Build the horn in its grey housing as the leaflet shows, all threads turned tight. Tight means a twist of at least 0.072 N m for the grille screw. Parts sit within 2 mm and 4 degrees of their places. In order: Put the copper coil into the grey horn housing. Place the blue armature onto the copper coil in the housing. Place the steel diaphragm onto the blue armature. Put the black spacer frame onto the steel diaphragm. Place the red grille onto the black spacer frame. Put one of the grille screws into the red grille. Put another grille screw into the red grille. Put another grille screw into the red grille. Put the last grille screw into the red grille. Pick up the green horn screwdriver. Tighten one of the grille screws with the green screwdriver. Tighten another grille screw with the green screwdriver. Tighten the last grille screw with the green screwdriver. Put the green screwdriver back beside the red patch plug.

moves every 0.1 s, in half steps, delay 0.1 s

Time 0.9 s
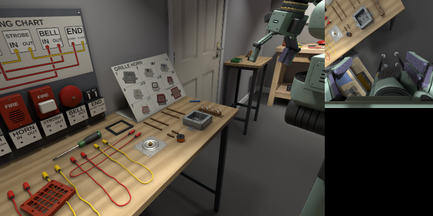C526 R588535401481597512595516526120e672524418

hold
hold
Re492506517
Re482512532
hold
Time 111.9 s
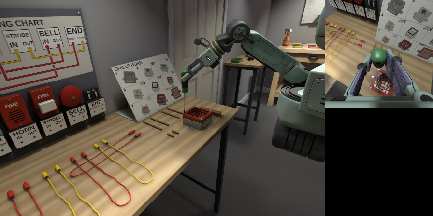C526 R524552435434573519527500596032e639559416

R496510500487500456500
R496510501487500458500
R496510501487500458500
R496510501487500458500
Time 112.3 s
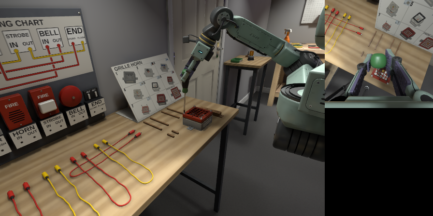C526 R524552435457590512527500596032e628542419

R494508500487500458500
R494508500487500458500
R496508500487500458500
R498506501489500461500
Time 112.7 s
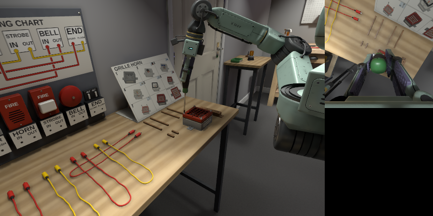C526 R523552435484599505527500596032e614529421

R498506501491500467490
R498506501494500479500
hold
hold
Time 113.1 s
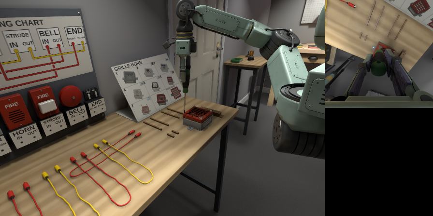C526 R522552435498600501527500596031e606525421

R500494500
R500490500499494496500
R502490499499458498500
R504496499500416500500e493522514
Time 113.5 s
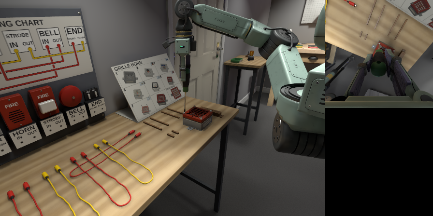C526 R522551435500600500516500599031e604525422

R503498501500396500500e497512508
R503500501502390499500e498510505
R502498499500390500500e500502500
R503500501500390500500e503496497
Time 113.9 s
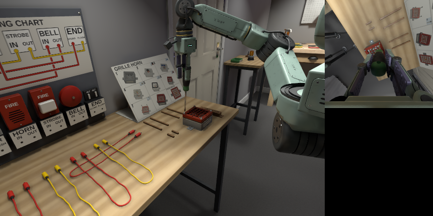C526 R523551435500600500444500583031e604528423

R501498502500390500500e501496497
R501498502500390500500e500500500
R501498502500390500500e497504503
R501498504500398500500e503492497
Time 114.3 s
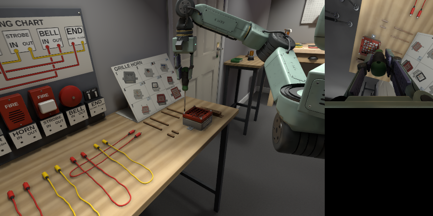C526 R523550436500600500401500511031e604527423

R501500502500434500500
R500500500500474500500e502490495
hold
hold
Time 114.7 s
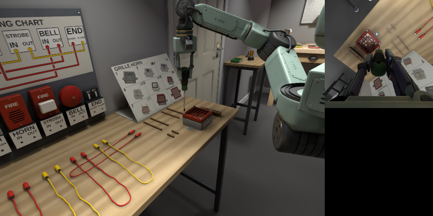C526 R523550436500600500400500491031e604526422

R501498502500500500500
hold
R500500500
hold
R500506500
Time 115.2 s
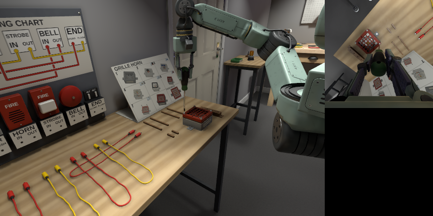C526 R523550436500600500400500490031e604526422

R501512502
R501514504
R501510502500508500500
R500510500500548500500
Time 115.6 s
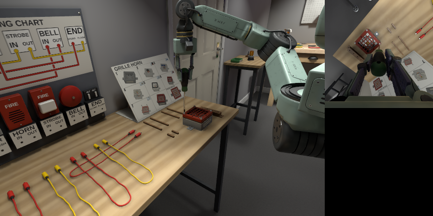C526 R523552436500600500400500492031e605527423

R499510498500594500500
R499510496500622500500
R497510497501628497500e507470480
R497510497499626498500e501488491
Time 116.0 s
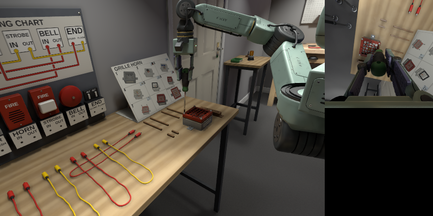C526 R523552436499600500422499562031e607520418

R497510499499624498500e499496496
R497510499497626499500e497504503
R498510501497626499500e496506506
R496510501497628499500e495502504
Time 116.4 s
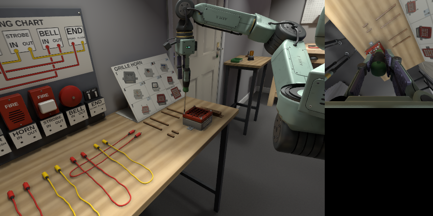C526 R522552436499600501499499600031e607519418

R496510501497626499500e494502502
R496510501497626499500e494508507
R496510501497628499500e495506504
R498510501496626500500e497504503
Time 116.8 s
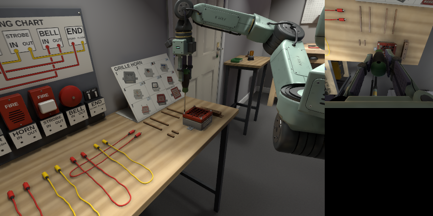C526 R522552436500600502576499565031e606519418

R498510501496630501500e499504503
R499510503496624501500e501502502
R499510503496626501500e500506504
R499510503496628501500e500512506
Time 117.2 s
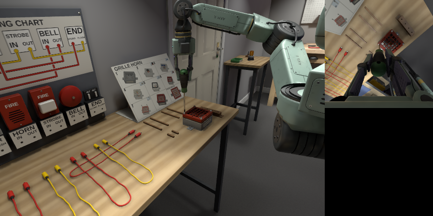C526 R522552436500600501598500481031e606519418

R499510503498618501500e503504501
R499506503498580501500e503496497
R499502503499526503500
R498500501499460503500
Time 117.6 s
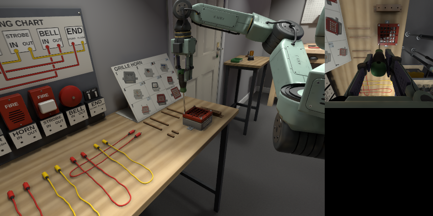C526 R522552437501600500574499433031e605519418

R499500498501410502500
R499500496500386500500e491532521
R499500496500380500500
R499500496500380500500
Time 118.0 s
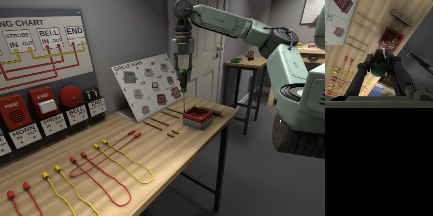C526 R522552436500600500600500499031e604525422

R500500496500380500500e495516509
R500500496500378500500e500500500
R503500497500380500500e502498499
R503500497500378500500e504498499
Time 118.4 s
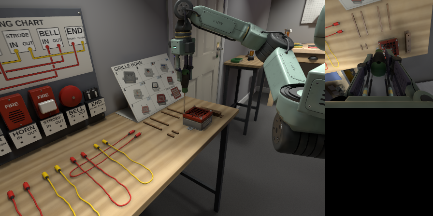C526 R522552436500600500566500575031e603528423

R504500499500380500500e501504502
R504498499500378500500e504500499
R504500499500376500500e503502501
R503500501500378500500e504500499
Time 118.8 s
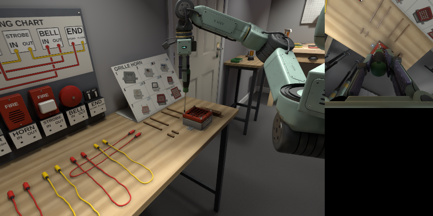C526 R523552435500600500488500599031e604528423

R503500501500378500500e505494496
R503500503500378500500e504500499
R503500503500376500500e504498499
R503500503500378500500e503504501
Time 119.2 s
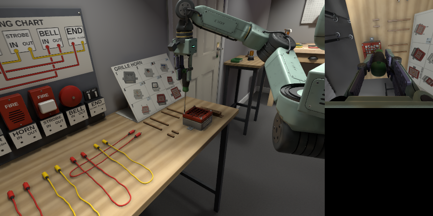C526 R523552436500600500417500556031e605528423

R501500504500378500500e500502500
R501500504500378500500e500500500
R500500504500378500500e496500501
R499500503502376499500e497504503
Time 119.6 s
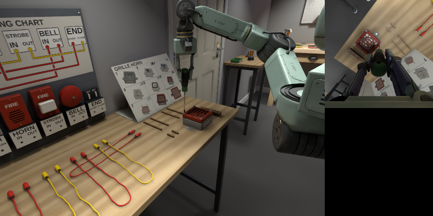C526 R523552437500600499404500474031e605528423

R499500503502386499500e499496498
R499504503502428499500
R501508502500470500500
hold
